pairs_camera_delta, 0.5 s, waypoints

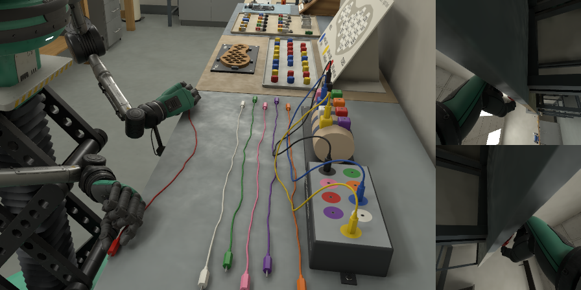R -172 164 724, -4 67 -74, 87 -34 -36, 10, tips 15 29 124, 15 65 125, 7 43 74, -10 40 66, -22 39 59. L -83 -137 1257, 16 -27 95, -88 39 26, 9, tips 15 -30 124, 15 -65 125, 7 -43 74, -10 -40 66, -21 -39 60. Base. Camera 508, 1 -87 -49

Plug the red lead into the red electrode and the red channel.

R: position x=+0 y=+0 z=+0 rotation rx=+0.1 ry=+0.0 rz=+0.0 grip=-5 thumb thumb_x=+0 thumb_y=+4 thumb_z=+0 index index_x=+0 index_y=-3 index_z=+0 middle middle_x=+0 middle_y=+0 middle_z=+0 ring ring_x=+0 ring_y=+0 ring_z=+0 little little_x=+0 little_y=+0 little_z=+0 | L: position x=+0 y=+0 z=+0 rotation rx=-0.1 ry=+0.2 rz=+0.0 grip=-6 thumb thumb_x=+0 thumb_y=-4 thumb_z=+0 index index_x=+0 index_y=+5 index_z=+0 middle middle_x=+0 middle_y=+0 middle_z=+0 ring ring_x=+0 ring_y=-1 ring_z=-1 little little_x=+0 little_y=+0 little_z=+0 | base forward=+0 left=+0 turn_left=+0.0
